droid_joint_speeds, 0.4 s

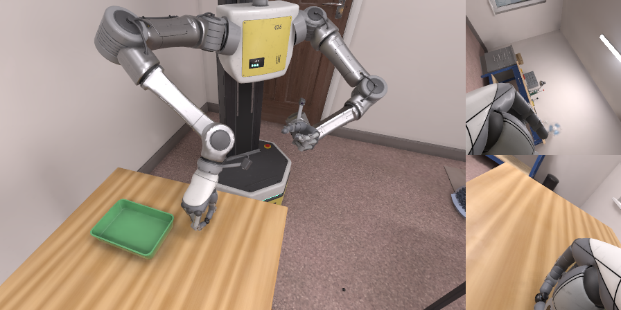R joints 89 74 -121 111 48 -63 131, 638 -456 718, 2 2 -100, 57 -82 -1, 3, tips 18 37 122, 19 64 124, 7 49 68, -11 46 60. L joints 58 24 -89 96 -63 -63 -136, 572 -162 881, 25 -89 37, -96 -27 -1, 16, tips 15 -28 134, 17 -73 136, 7 -47 80, -11 -44 71. Torso joints 544. Camera 1016 -536 1273, -70 30 -64, 40 92 -1

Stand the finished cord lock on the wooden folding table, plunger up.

[-0.04, -0.02, 0.00, -0.02, -0.03, 0.02, 0.02, 1.00, 0.000, 0.000, 0.000, 0.000, 0.000, 0.000, 0.000, 0.000, 0.000, 0.000, 0.000, 0.000, 0.00, 0.00, 0.00, 0.00, 0.00, 0.00, 0.00, 0.85, 0.000, 0.000, 0.000, 0.000, 0.000, 0.000, 0.000, 0.000, 0.000, 0.000, 0.000, 0.000, 0.000]
